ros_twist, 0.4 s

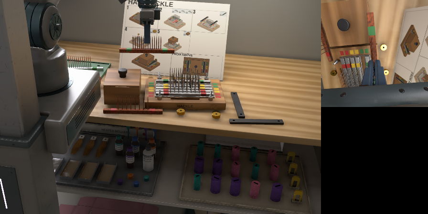R 512 -202 188, 0 0 -100, 99 16 0, 2. Base. Camera -883 -466 716, 86 13 -49, 16 -99 2

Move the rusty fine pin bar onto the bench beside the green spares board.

twist: {linear: {x: 0.054, y: 0.262, z: 0.001}, angular: {x: 0.00, y: 0.00, z: 0.00}}
gripper: {position: 0.000}
cmd_vel: {linear: {x: 0.000, y: 0.000}, angular: {z: 0.000}}
